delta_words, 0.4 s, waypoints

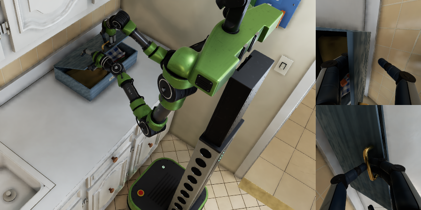R -96 1278 1480, -8 99 7, 73 10 -68, 5, tips 0 -10 143, 12 10 145, -12 13 146. L -198 1305 1346, -67 59 46, -49 -81 33, 45, tips 0 32 146, 12 -30 147, -12 -30 146. Base. Camera 1539, 12 77 63, 99 -15 0

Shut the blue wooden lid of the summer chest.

R right 0 tipaway 0 close 5t500511496i500492497m500489496 L right 4 down 3 near 3 close 2t500500500i500502500m500501500 B500500500
